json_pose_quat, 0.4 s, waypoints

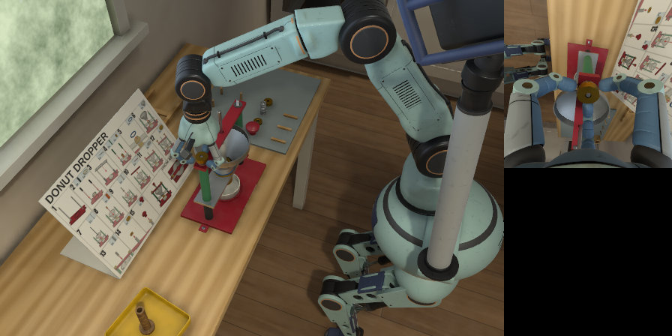R 480 206 247, 0 1 -100, 93 -37 0, 37, tips 0 -27 132, 23 13 133, -22 13 133. Base. Camera 86 862 1120, 24 -60 -77, -93 -37 0
{"arm": {"position": [0.480, 0.206, 0.247], "rotation": [0.003, -0.828, -0.561, -0.005], "gripper": 0.037, "thumb": [0.000, -0.027, 0.132], "index": [0.023, 0.013, 0.133], "middle": [-0.022, 0.013, 0.133]}, "base": [0.000, 0.000, 0.000]}

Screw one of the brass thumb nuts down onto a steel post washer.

{"arm": {"position": [0.480, 0.206, 0.246], "rotation": [0.004, -0.502, -0.865, -0.007], "gripper": 0.035, "thumb": [0.000, -0.026, 0.132], "index": [0.023, 0.012, 0.133]}}
